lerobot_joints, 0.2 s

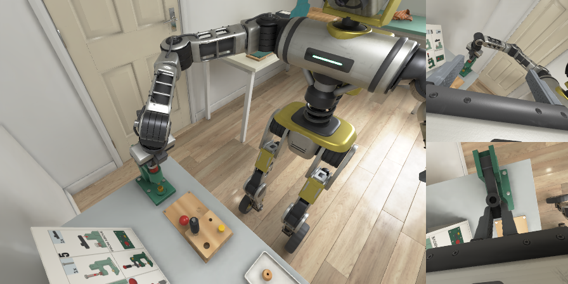R joints 84 32 -95 77 70 -99 -44, 525 -266 210, -1 -42 -91, -100 3 0, 15. L joints 31 37 25 118 -61 89 3, 359 226 529, 25 -97 -7, -88 -25 41, 110. Torso joints 459. Camera 684 157 700, -50 -50 -71, -70 71 -1
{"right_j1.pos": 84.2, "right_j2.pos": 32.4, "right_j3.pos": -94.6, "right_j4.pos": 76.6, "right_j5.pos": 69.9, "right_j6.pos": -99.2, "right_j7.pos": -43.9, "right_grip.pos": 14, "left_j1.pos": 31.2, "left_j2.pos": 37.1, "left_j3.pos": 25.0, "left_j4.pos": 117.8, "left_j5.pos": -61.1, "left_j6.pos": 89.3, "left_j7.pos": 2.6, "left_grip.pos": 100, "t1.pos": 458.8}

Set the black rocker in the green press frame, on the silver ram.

{"right_j1.pos": 83.9, "right_j2.pos": 32.4, "right_j3.pos": -94.7, "right_j4.pos": 76.4, "right_j5.pos": 69.6, "right_j6.pos": -98.9, "right_j7.pos": -43.9, "right_grip.pos": 0, "left_j1.pos": 31.2, "left_j2.pos": 37.1, "left_j3.pos": 25.0, "left_j4.pos": 117.8, "left_j5.pos": -61.0, "left_j6.pos": 89.3, "left_j7.pos": 2.6, "left_grip.pos": 100, "t1.pos": 458.9}
